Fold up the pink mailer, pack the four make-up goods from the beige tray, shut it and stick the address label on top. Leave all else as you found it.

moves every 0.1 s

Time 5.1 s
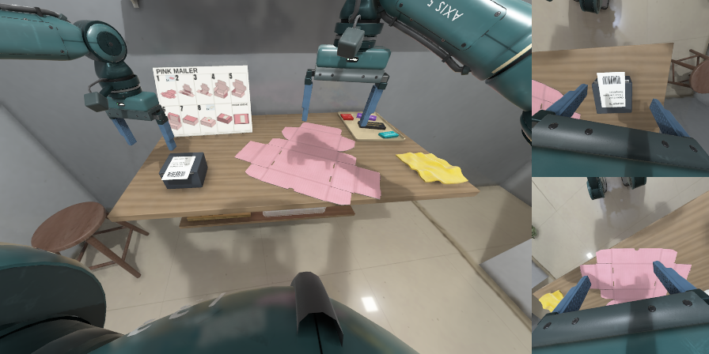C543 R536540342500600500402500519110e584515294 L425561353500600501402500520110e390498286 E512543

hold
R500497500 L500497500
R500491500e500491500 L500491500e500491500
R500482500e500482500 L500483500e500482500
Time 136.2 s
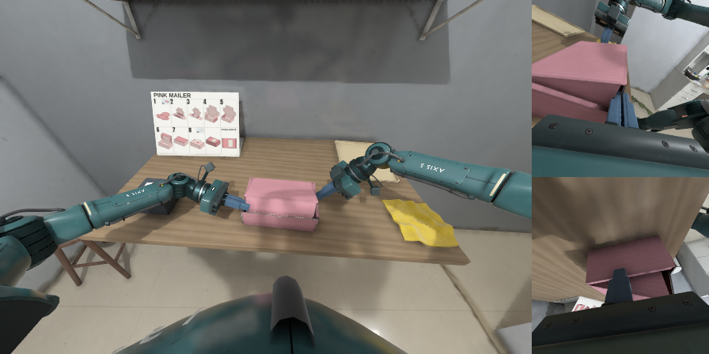C541 R542607352441580507489500401000e612546285 L487603339595526485490481402002e392569290 E506541

R500466496498499491500
R493458495499500490500
R483467490499500491500
R471477487499500491500
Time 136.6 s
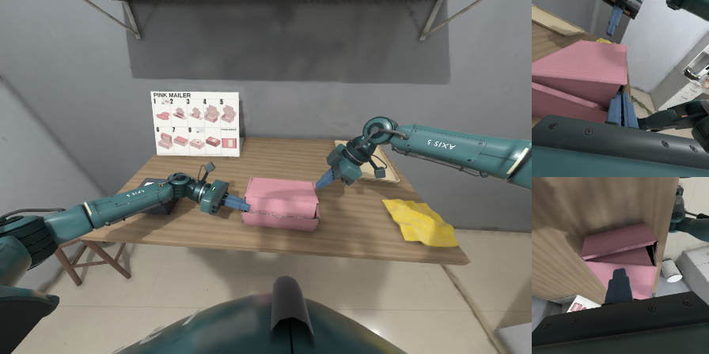C541 R539593348452588505489500401000e611536286 L487603339595526485489480402002e392569289 E506541

R461485485499500491500
R457491484499500491500
R458495484499500491500
R464507488499500491500e468486519
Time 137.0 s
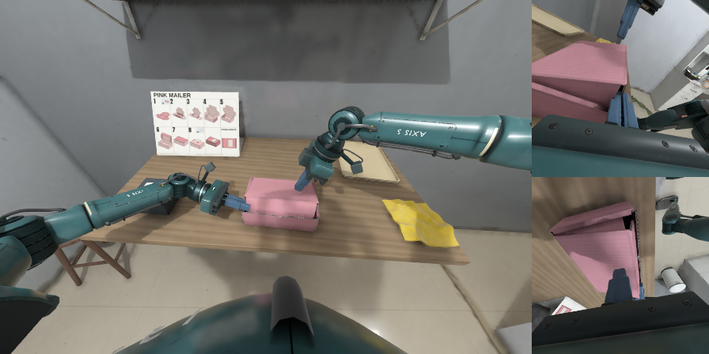C541 R520588341466594504489500401000e601528294 L487603339595526485489480403002e392569289 E506541

R471516492499499491500 L500500500500500499515
R483514497 L500500499498500500506
L500499498497499500505
L500499496496500500500
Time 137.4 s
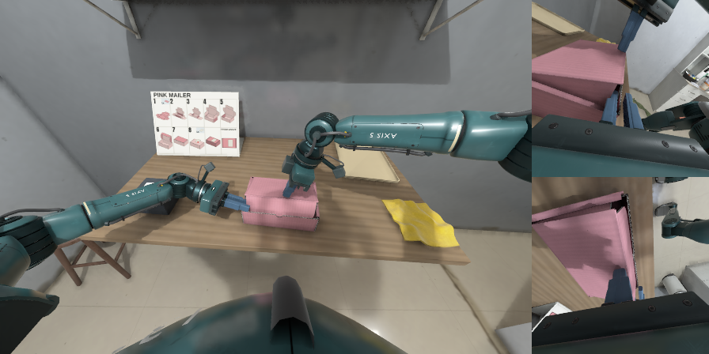C541 R514593340473596503490500401000e592526299 L487603339596525484490477403012e391569289 E506541

R501500500500500500500 L497498496496500500500
L481499500497500500500
R500503500 L468499504500500500496
R499517498 L476499508507500500500
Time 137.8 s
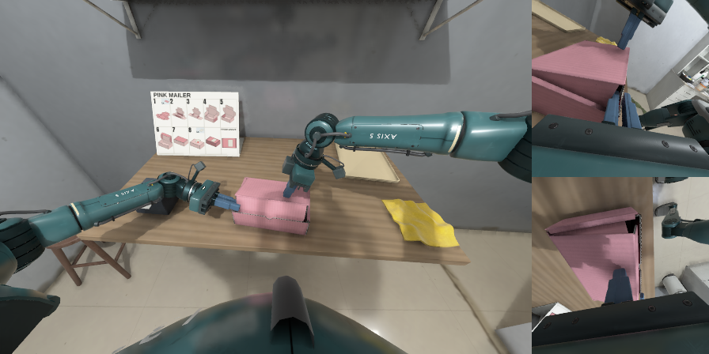C541 R514593340473596503490500401000e592526299 L480602339595525484490475404008e388568287 E506541

R500530495 L493498510514500499492
R501531494 L502497512517500499500
R502529495 L505495513517500499500
R501534495 L512496511512500498500
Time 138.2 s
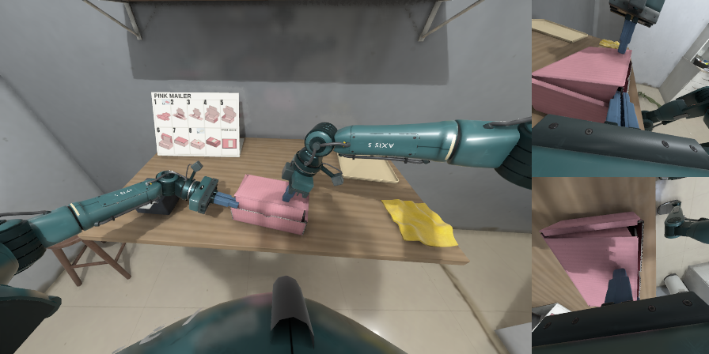C541 R514597340472596505489502401000e593528300 L478603343595529488489496401003e389569288 E506541

R501538494 L519499506
R501538494 L520502502
R501501502499500500514 L501499501499500500500
R501500502499500501505
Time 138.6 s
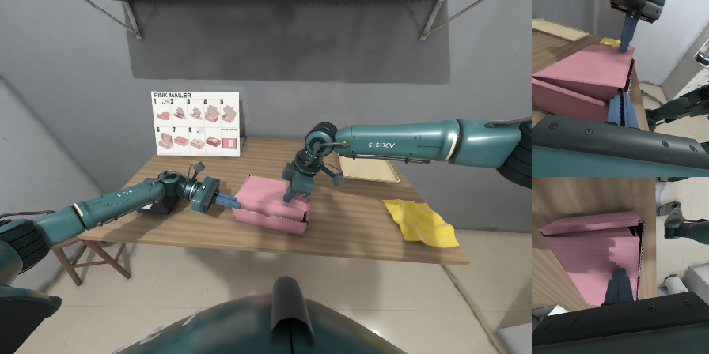C541 R514597340472596505489502401001e592528298 L478604343595530489489496401003e389569287 E506541

hold
hold
R499502499
L501498500500500498514
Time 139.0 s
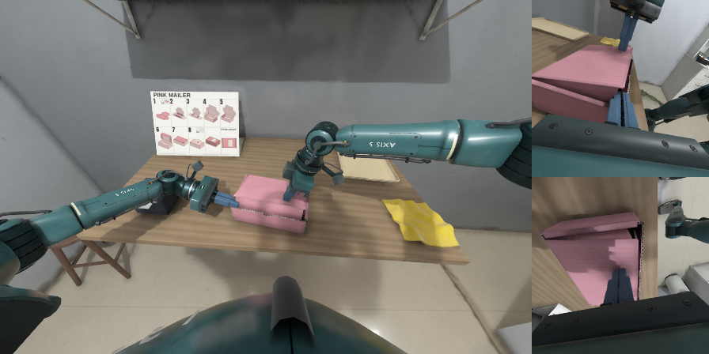C541 R515597340472596505489502401000e593528299 L478604343595530488489496401002e389569287 E506541

R499501499 L500497498500500498506
L500495496501499498511
L500496495
L499497496500500499500
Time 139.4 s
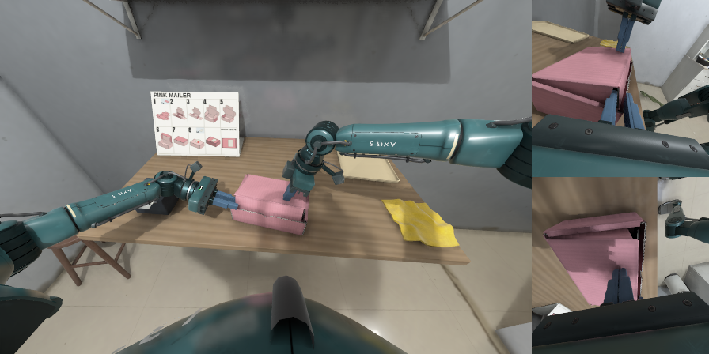C541 R515597340471596505489502401000e593528299 L478603341595529489490497401014e388568286 E506541

hold
L495499501
L487498503
L480497505
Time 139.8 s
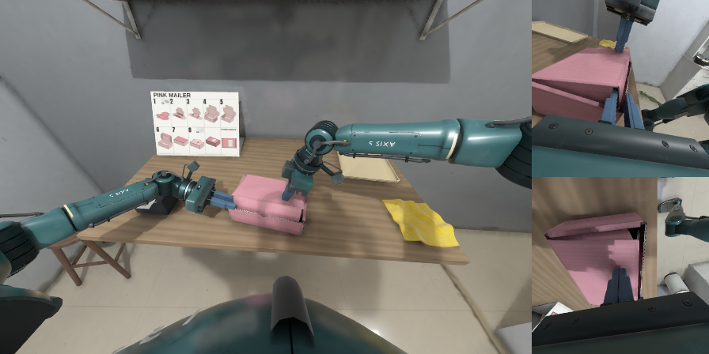C541 R514596340470595505489502401000e592528299 L476603341595529488489497401013e387568285 E506541

L475497507
L479498506
L487499504
hold
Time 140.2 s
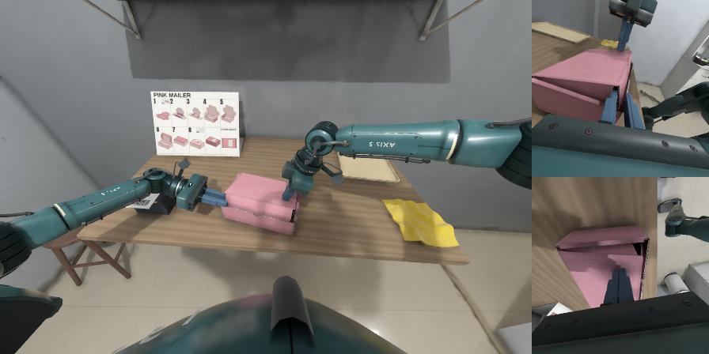C541 R514597340471595505489502401000e593528299 L470602343595529488489497401013e386567284 E506541

hold
hold
hold
R500494500501498499500
R499487500501496499513 L498501501
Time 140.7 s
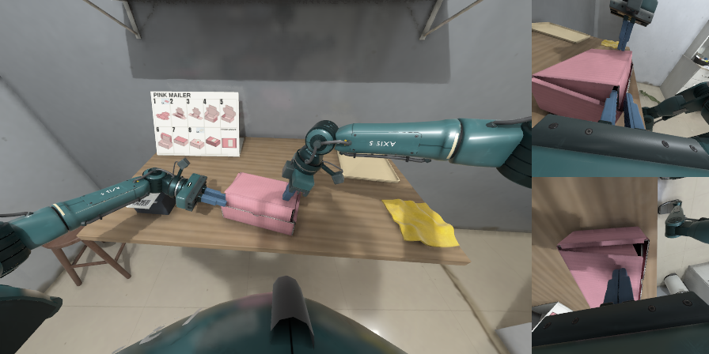C541 R514595340471596506491503400000e593528299 L469601343595529489489497401013e385567284 E506541

R498486501503490500500 L501505500500500499500
R499491503505484499532 L503508499
R499496506508476498500 L503506499500500499500
R498498507510469497536
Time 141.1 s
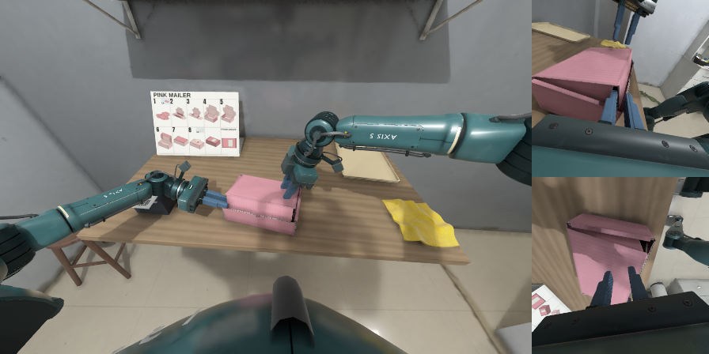C541 R513592341471596506519512403032e592527299 L470604343596527489489497401013e386568284 E506541

R499500507511466497500
R499501508511465497535
R499502507510467497500
R499502507510469497534
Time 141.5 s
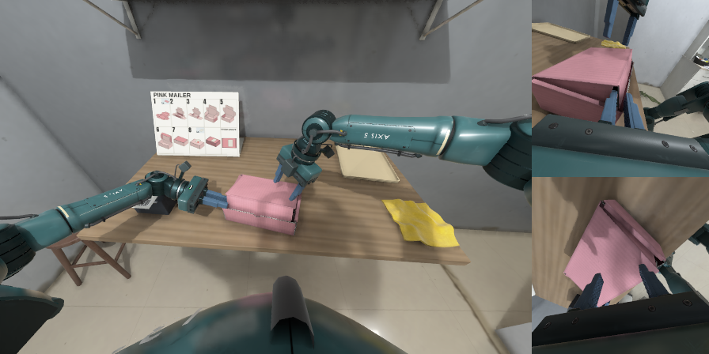C541 R513593345472596506564524427068e590530300 L470604343596527489489497401013e386568284 E506541

R500503506510471498500
R500503506509472498533
R499502507509471498500
R499501506509473498500
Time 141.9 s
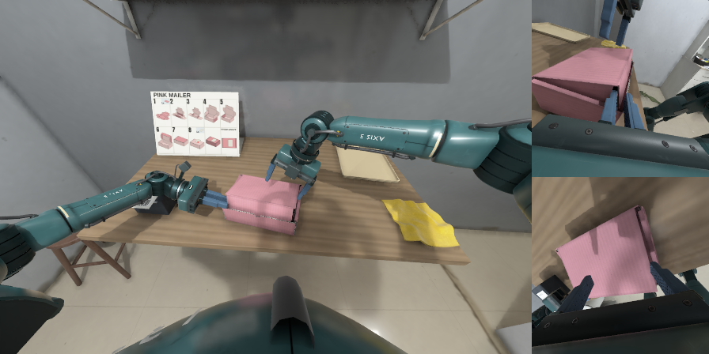C541 R512593348471596507589529464104e589532301 L470604343596527489489497401013e386568284 E506541

R500501504506484498500
R500501501502494499500
hold
R500500500
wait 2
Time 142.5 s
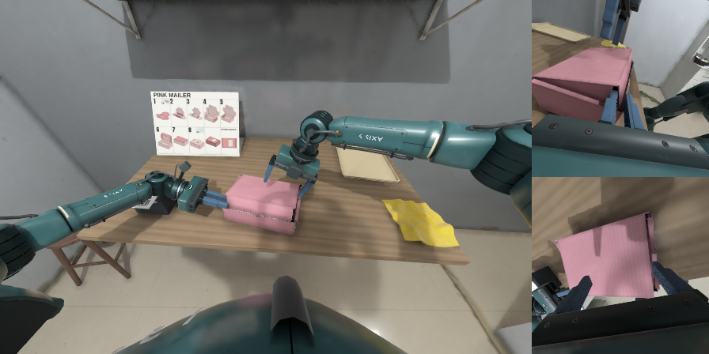C541 R512594348472596508592529474106e589533301 L470604343596527489489497401014e386568284 E506541

hold
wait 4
R503508500500499500500
R505516500501498501500
R503519500
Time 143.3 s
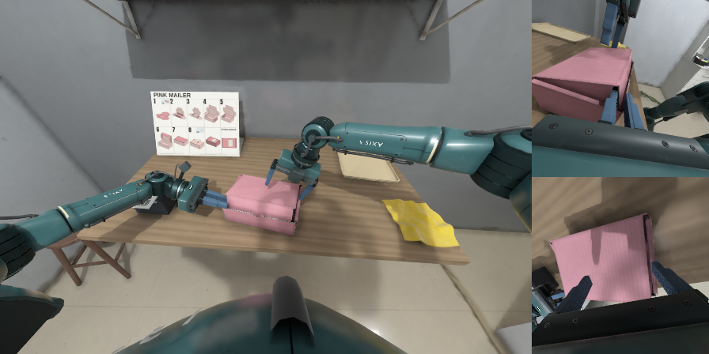C541 R514598348471595508592530476106e590534300 L470604343596527489489497401013e386568284 E506541

R499516501500499500500
R497516501e495503502
R499517500e497503502
R500513500e499506500
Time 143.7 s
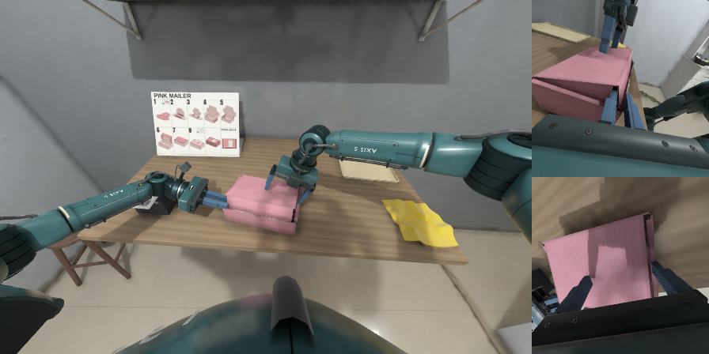C541 R513602349471595508592530476105e589536302 L470604343596527489489497401014e387568285 E506541

R500513500 L500501500
hold
hold
hold
R500514500
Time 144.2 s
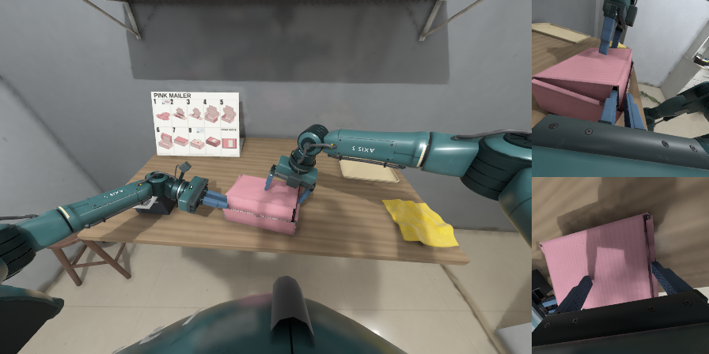C541 R513602349473596507593528476105e588536302 L470604343596527489490497401014e386568285 E506541

R500516500 L499501500
L497500501
L494500501
L492500501
L490499502
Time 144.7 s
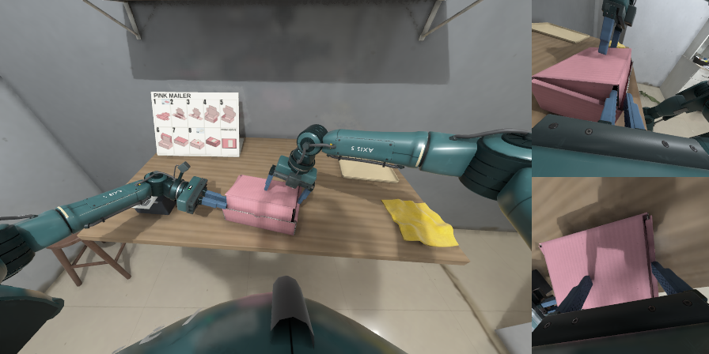C541 R513602349474596507593527476104e587536302 L469604343596527488489497401014e386568284 E506541

L486498503500500500500
L483496504
L482495505
L487497504
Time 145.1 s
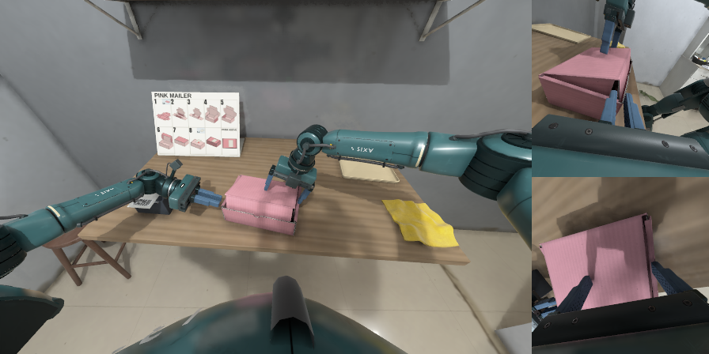C541 R513602349474596507593527476104e587536302 L463602344596527489489497401013e385567283 E506541

L494499503
L498500502
hold
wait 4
L501501503
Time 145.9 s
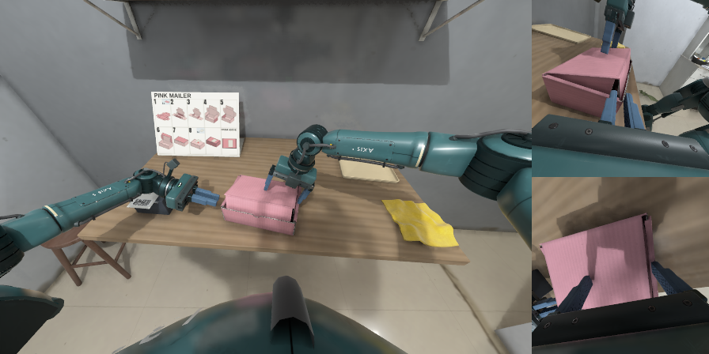C541 R513602349473596507593528476104e587536302 L462602344596527489489497401013e384567283 E506541

L502502503
hold
hold
hold
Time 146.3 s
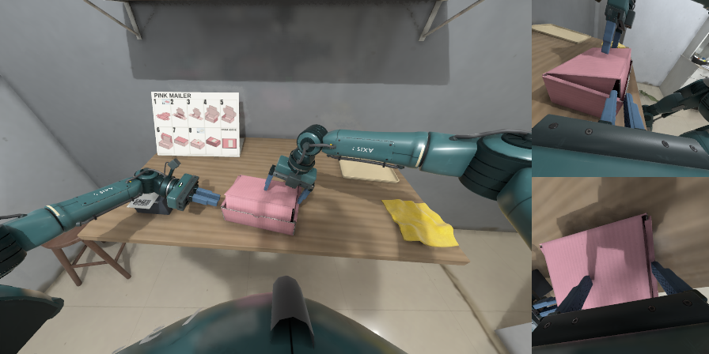C541 R513602349473596507593528476104e587536302 L462602344596527489489497401013e385567283 E506541

R502518500499500497500 L500500504500500500497
R501521500498500492500 L501500506501500501490
R500522500497500490500 L502500508501501501504
R501522500497500490500 L502501508501501501503
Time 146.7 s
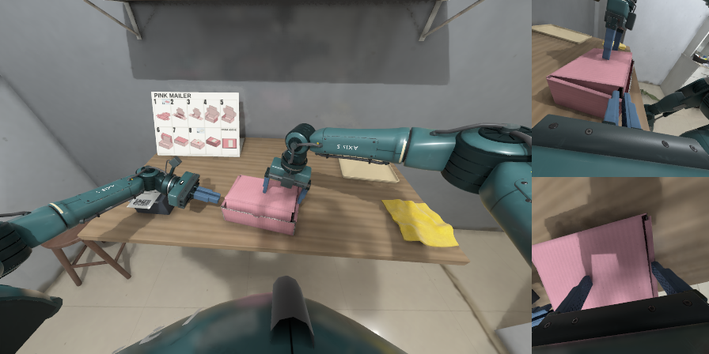C541 R512604349487599504596513475104e581535305 L463602346595528488488499401006e386567285 E506541

R501522500497500491500 L502501507
R502522500497500492500 L501501507500500500495
R502522500498500494500 L501501507501500501500
R502521500498500495500 L503501507
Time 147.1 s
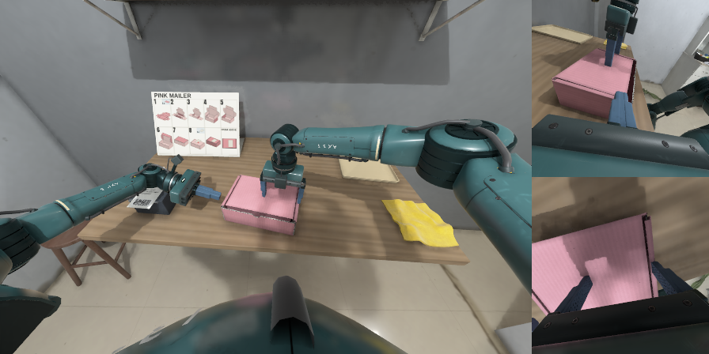C541 R512607349502600500597498475105e571534307 L463602349595529489488500401000e388567287 E506541

L512503502
R502519499 L518506498
R502519499499500500500 L513510498e503502503
L505513501
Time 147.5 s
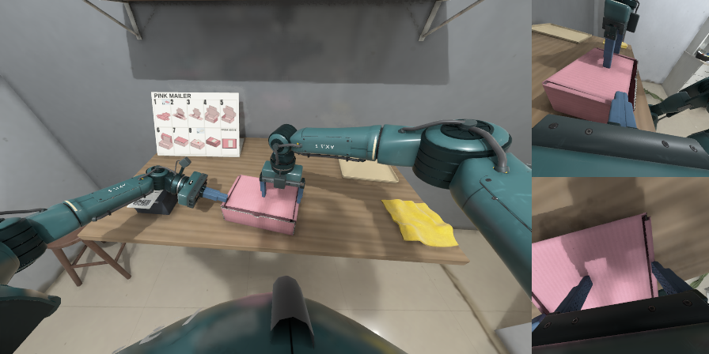C541 R512607350503600500597497475105e570534307 L468604348595529488488500401000e389568288 E506541

L501514502
L500516502
R502519499499500500500 L499516502
L498514502
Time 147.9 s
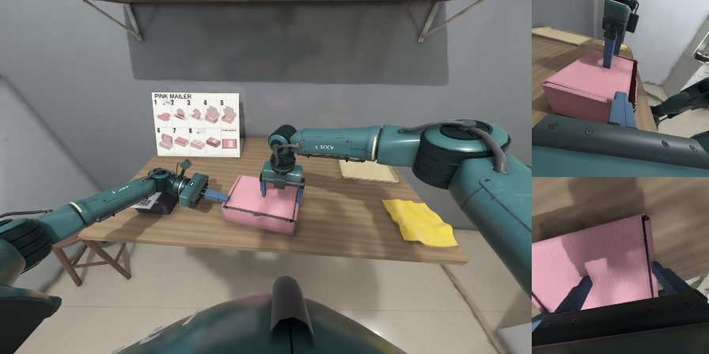C541 R512607350503600501597498475105e570535308 L469605349596527488487501401000e390570289 E506541

L496503503
L491490504
L479479507
R502519499 L472475510
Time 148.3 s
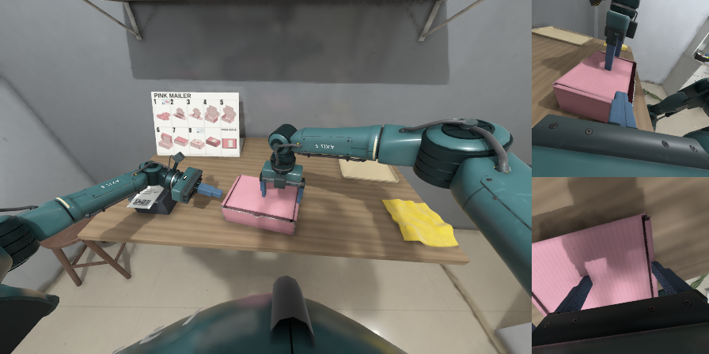C541 R512607350503600501597498475105e570534307 L463598350595529489488500401000e388566288 E506541

L480485508
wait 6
L500502502
hold
hold
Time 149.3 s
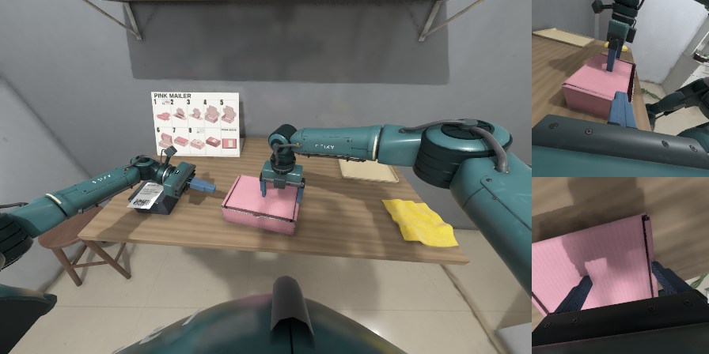C541 R512607350503600501597498475105e570534307 L459596351595529489488500401000e386564287 E506541

R502503499 L481486496491490503528
R502488499499502501495 L461470491482478506500
R502478499499508502500 L447466490477470506500
R501475500499515503483 L445472491475466503500
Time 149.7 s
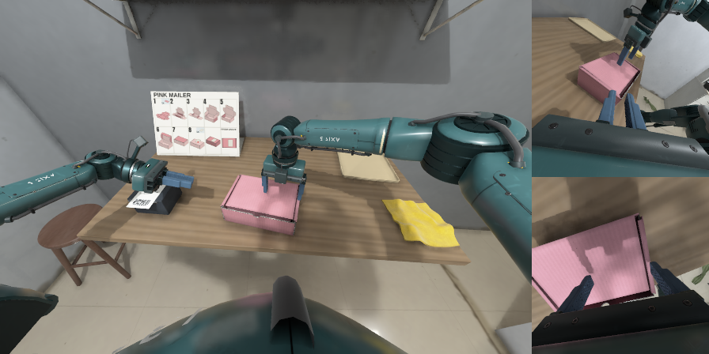C541 R513600349501600499594499467095e572532306 L442584347593536512522474406022e374553272 E506541

R502479503498527505500 L444483494473463498500
R503481504497536507480 L446491495473462493500
R504483503496539507500 L448498494475462489500
R503486503496538507482 L450502492476463486500
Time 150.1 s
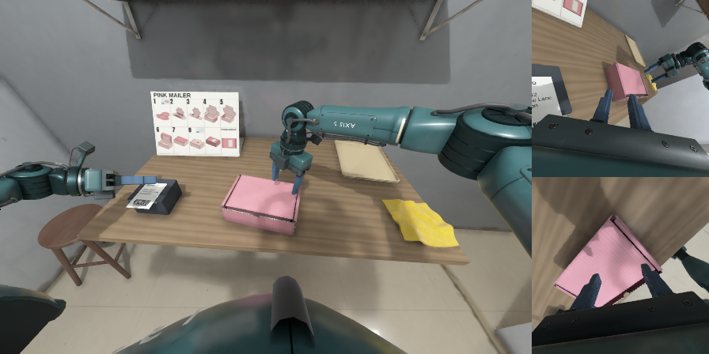C541 R514592350490599497565504425067e576529305 L419581344580537548560439448028e366536250 E506541

R503488504497538507500e514492495 L454508490477464483500e500472466
R503487504497538507481 L457512488478464481500e502479470
R503487504497537507500 L462515486480465478500e502488471
R503488504497537507481 L466519484482465475500e502494474
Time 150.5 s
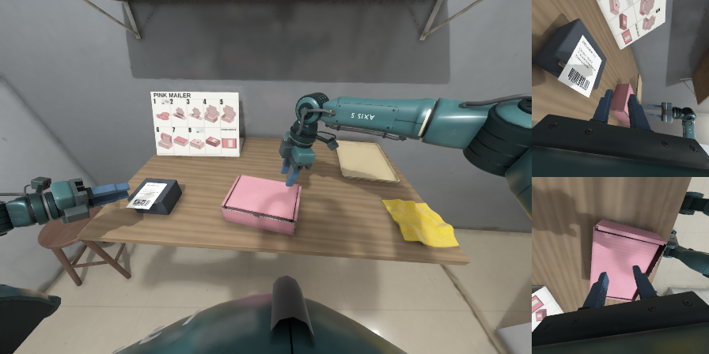C541 R515587351479598501515504401039e582526303 L401586338558535574549413503028e367526236 E506541

R504487505497537507500 L471523482483466473500
R504488505497535507500 L477524481484469474500
R503493503498522505500 L487515488490481483500
L496506496
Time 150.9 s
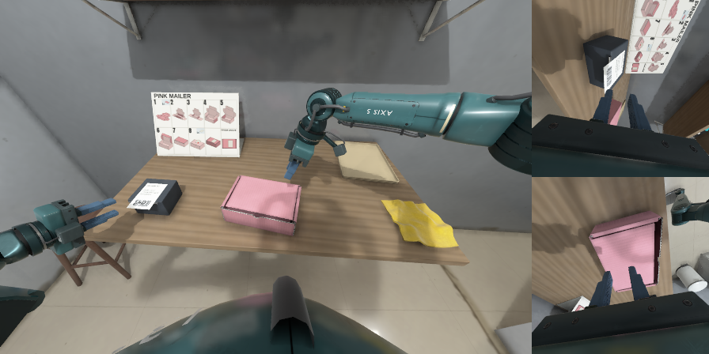C541 R516583353473596507474500403030e587523300 L393594332539534585514406531028e368527228 E506541

L499501500500499499500
hold
R499500500 L500500500
hold
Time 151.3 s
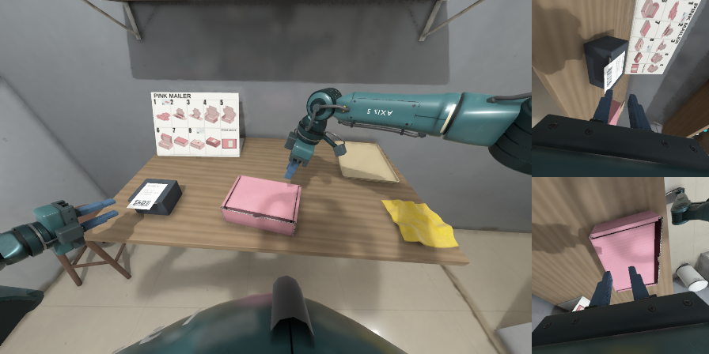C541 R516583353473596507475500403030e588523300 L393594332539534586514406531028e368527228 E506541

hold
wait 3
L500499499
L500498498
hold
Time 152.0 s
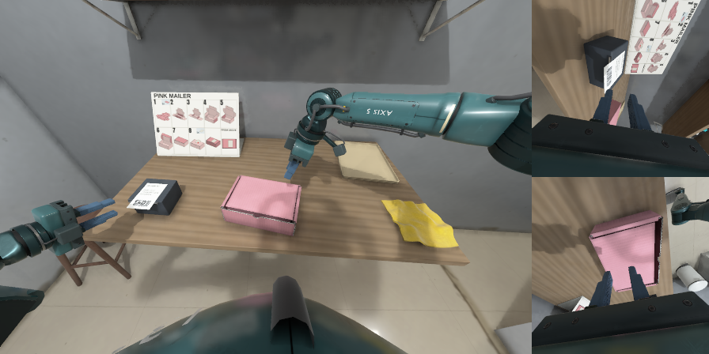C541 R516583353473596507475500403030e587523300 L393594331539534585514406531028e368527227 E506541

hold
hold
L501515505505501498500
L502529510510501495500
L501531513511501495500
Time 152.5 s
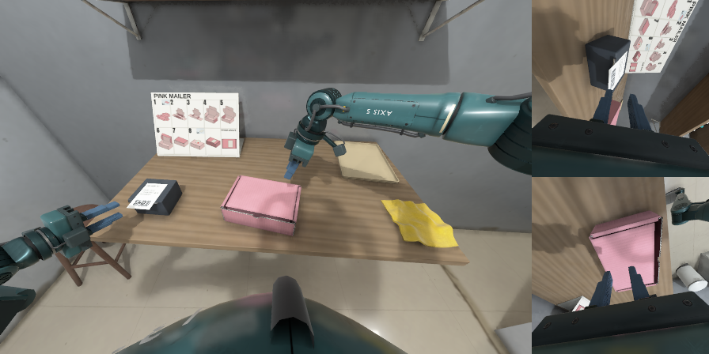C541 R516583353473596507475500403030e587523300 L393600333541526587511404524028e366533233 E506541

L502525513509501496500
L506514515
L508506517
L509502518
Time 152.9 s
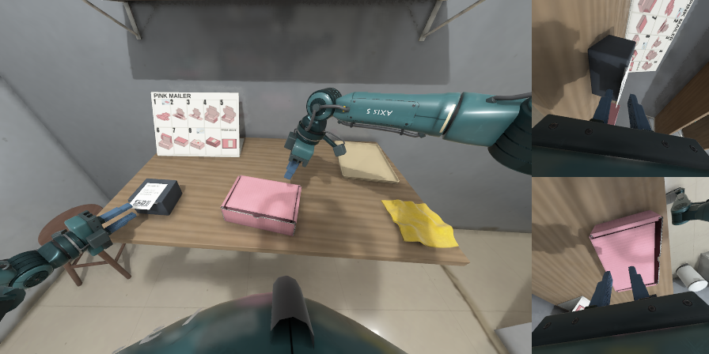C541 R516583353473596507475500403030e587523300 L396607340543518588508402516028e366539245 E506541

L508500517500499500500
L505499511
L502500503500500500500
hold
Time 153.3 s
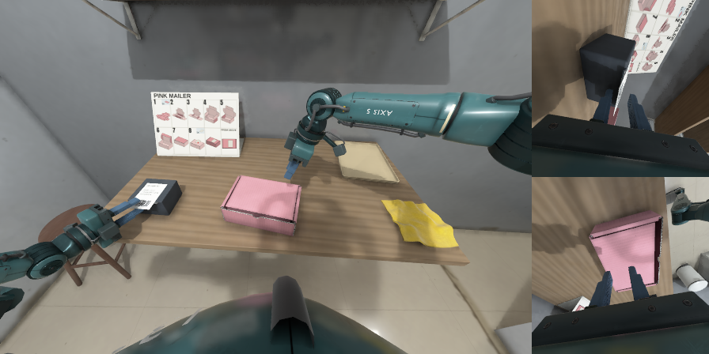C541 R516584353473596507475500403030e587523300 L398607345543517589508402516028e366540248 E506541

L500500500500500500472
hold
L500500500
hold
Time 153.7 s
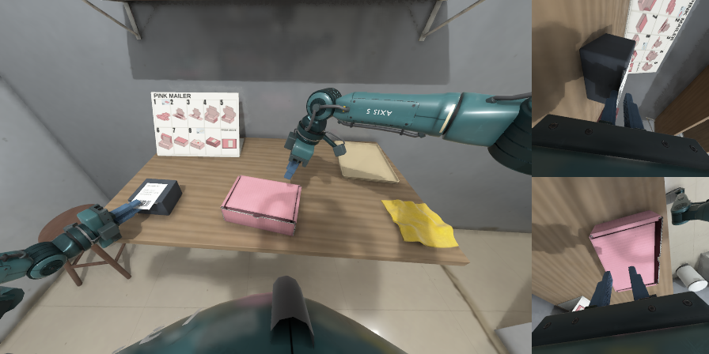C541 R516583353473596507475500403030e587523300 L398607345543517589508402516008e366540248 E506541

hold
hold
hold
hold
